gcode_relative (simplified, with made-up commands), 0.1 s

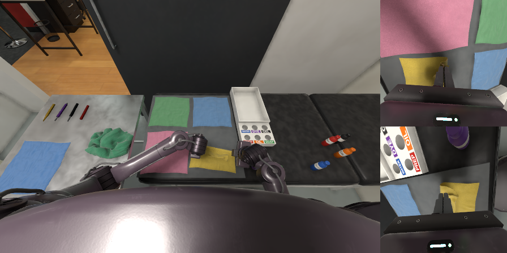R 373 -231 81, 37 0 -93, -92 13 -37, 1. L 414 -26 71, 38 1 -93, 92 -14 37, 2. Base. Camera 122 0 748, 52 1 -85, 1 -100 0

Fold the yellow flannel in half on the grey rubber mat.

T1 G91 G1 X0.0 Y0.0 Z0.0 A0.0 B0.0 C0.0 S5.3
T2 G91 G1 X-1.0 Y0.6 Z-0.7 A0.1 B-0.5 C0.0 S4.1
